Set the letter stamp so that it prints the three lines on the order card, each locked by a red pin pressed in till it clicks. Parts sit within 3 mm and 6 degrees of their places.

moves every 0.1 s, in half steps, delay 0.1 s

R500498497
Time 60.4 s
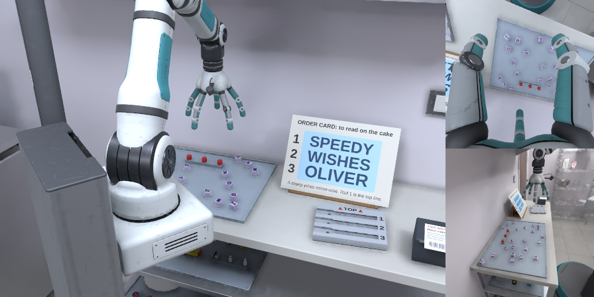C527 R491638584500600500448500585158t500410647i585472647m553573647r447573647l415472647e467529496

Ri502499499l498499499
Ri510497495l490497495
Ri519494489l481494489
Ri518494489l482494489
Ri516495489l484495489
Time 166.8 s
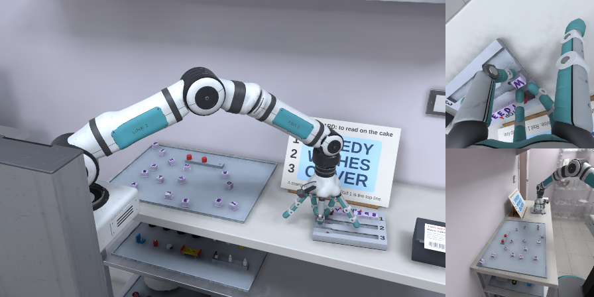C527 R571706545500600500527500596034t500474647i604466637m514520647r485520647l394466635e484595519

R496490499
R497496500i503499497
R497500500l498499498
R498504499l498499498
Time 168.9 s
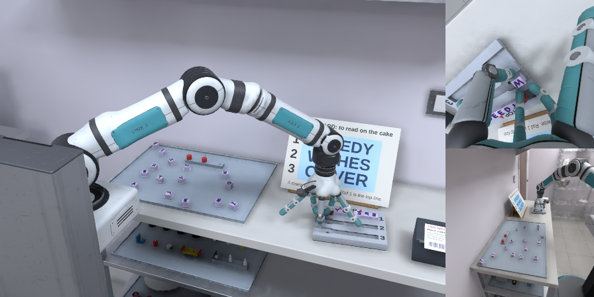C527 R571705545500600500528500596035t500475646i613463629m515521646r485521646l390464632e484594519

R462464513500530500500t500502499m499498499r501498499l498499498
R427474523500552500500t500506497i498501502m496495497r504495497l500501500
R401486533500572500500t500500501i502499498m500501500r501500500l498499498
R383494539500582500500t500503499i501499499m498498499r502498499l499500499
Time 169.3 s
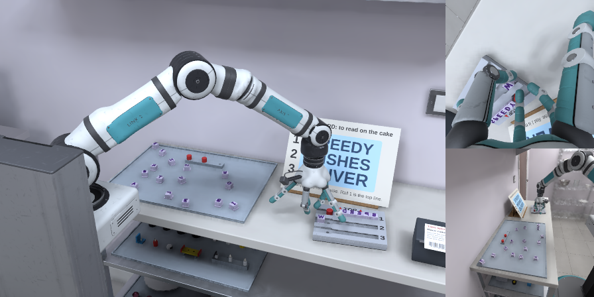C527 R560699549500600500555500584026t500480644i610465632m513517644r487517645l391465633e479585520

R376496542502584501500t500507497i498500502m496495498r503495498l501500501
R374498542502584501500t500497502i502499498m501501502r498502502l496499496
R378498540502586501500t500494502l496499496
R385498538502586501500
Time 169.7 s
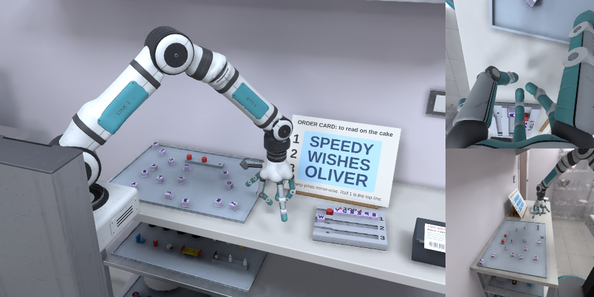C527 R534699558501600500594499535025t500480645i611464631m512516645r488517645l391465632e466571524

R394498535500586503500t500498501
R411498531499586502500
R426498525500586500500
R445500517502582501500
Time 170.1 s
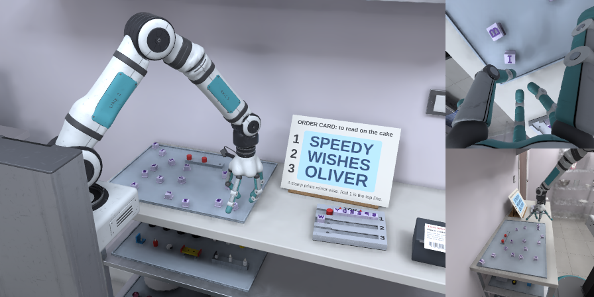C527 R511699566501600500593499465032t500476647i613463629m514519647r486519647l390465632e453562527

R460506511502576501500
R477512507502560501500
R485516503500540500500
R494512501500520500500
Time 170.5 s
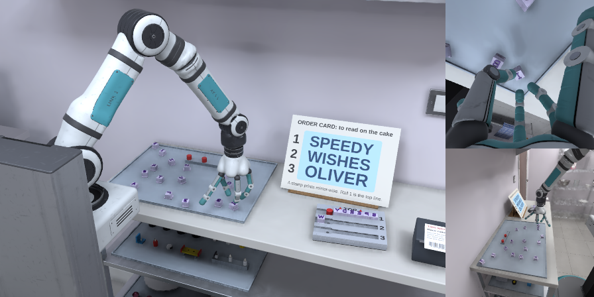C527 R505701568500600500571500429032t500476647i613463629m514519647r486519647l390465632e451561529

R498506499
hold
R498500499500500500500
hold
hold
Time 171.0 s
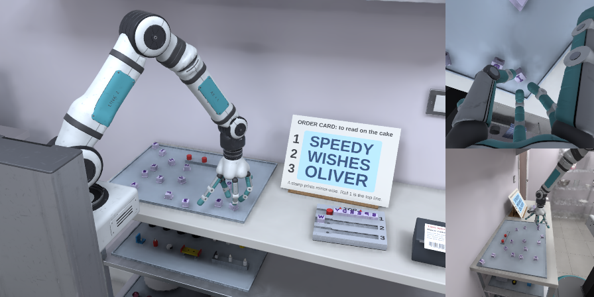C527 R505703568500600500566500425032t500476647i613463629m514519647r486519647l390465632e452562529

hold
hold
R500498497
hold
R500500497
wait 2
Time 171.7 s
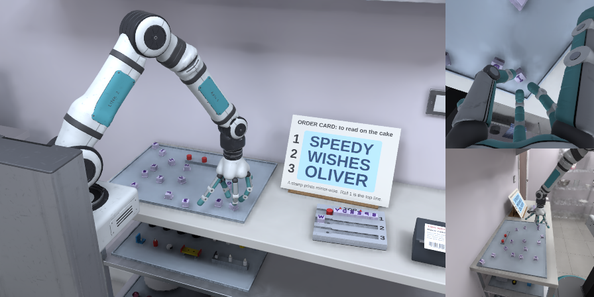C527 R505703568500600500567500425032t500476647i613463629m514519647r486519647l390465632e452562529

hold
R498502499500502500500
R498508499
R498520499
R500528497500502500500t500502500m499499500r501498500
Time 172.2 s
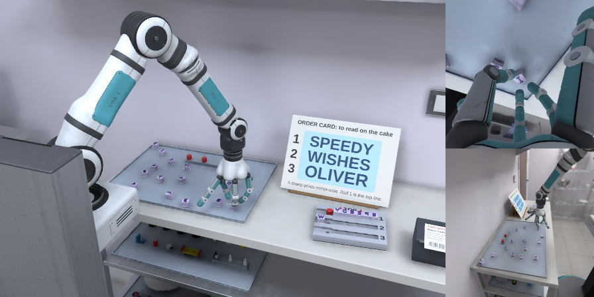C527 R505704568500600500566500425032t500476647i613463629m514519647r486519647l390465632e452562530

R500524497t500504499m498497499r502497499l497499497
R498514499t500502500m499499500r501498500
R498506499t500504500m498497500r503497500
Rt500504500m497496500r503496500
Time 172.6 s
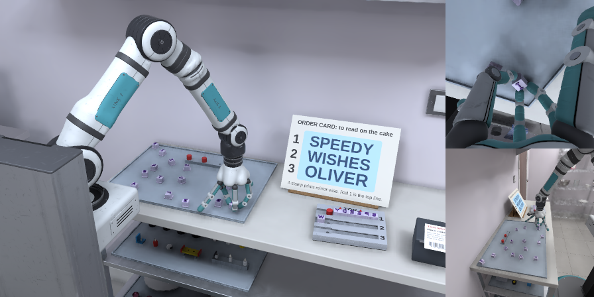C527 R505709568500600500565500424027t500479647i613463629m513517646r487517647l391465632e455565532

Rt500505500r503496500
Rt500502499m499499499r501498499
Rt500507495i498501502m497495496r504495496l499499499
Rt500512493i495502505m494491494r506491494l502500501
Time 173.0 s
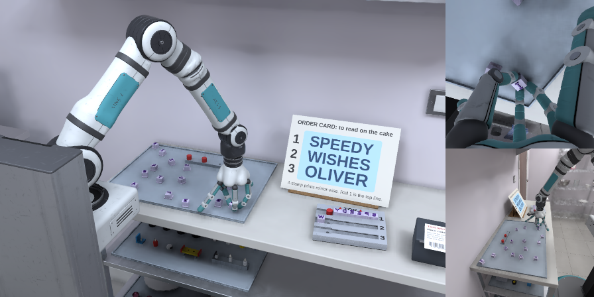C527 R505709568500600500565500424021t500482647i613463629m511515647r489515647l391465632e455565532

Rt500513492i493502506m494491494r507490493l505501504
R498496499t500512493i493502506r506490494l506502505
R498488499i494502505l504502503
R503478497502498501500i494502505m494491495l503501502
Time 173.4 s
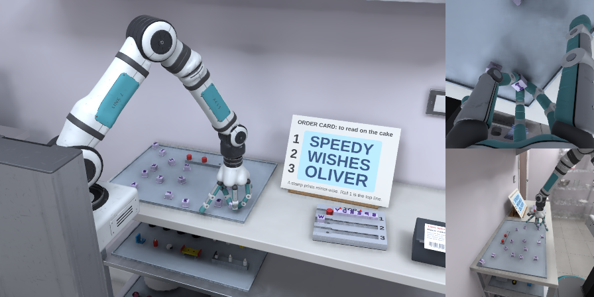C527 R505709568500600500565500424018t500483645i606466636m510515646r490514646l397466638e455565532

R513458493502486501500
R528446487500470500500m495491495r505490495l504501502
R557454477500448500500
R583472467500430500500l504502503
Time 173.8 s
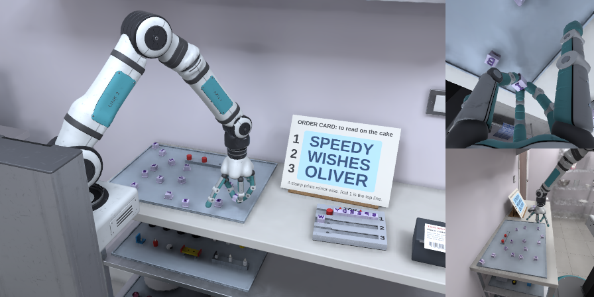C527 R509700566500600500577500436018t500483645i601467639m510514646r490514646l402468640e453562528

R598488461500420500500i499500501m495490494r505490494l505502503
R604496461500418500500
R605498459500416500500l502500501
R605498459501412498500t500512494l502500501
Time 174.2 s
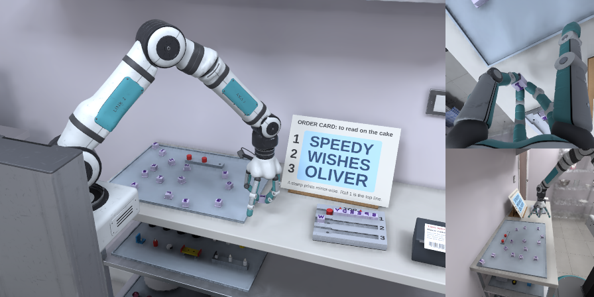C527 R534698557499600500600501497018t500483645i599468641m510514646r491514646l407470644e464569524

R600498460500412497500
R591498463500412497500
R578498470500412497500
R564498475501412498500
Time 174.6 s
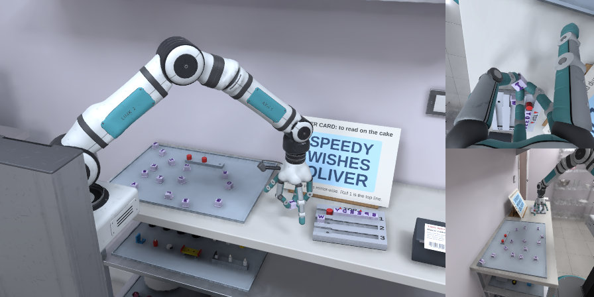C527 R554698550500600500581500559018t500483646i598468641m510514646r491514646l408470644e474579521

R548504479500414500500
R534512486498420499500
R520522491500436497500
R509526495501456498500
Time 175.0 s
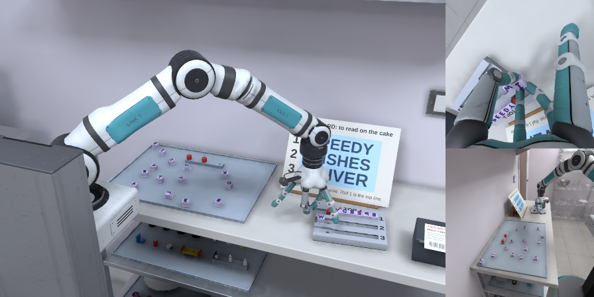C527 R562700547499600500540500592018t500483646i598468641m510514646r491514646l408470644e478584520

R503520497500478500500
R498508499m496490494r504490494
R497502500
R497500500501500498500
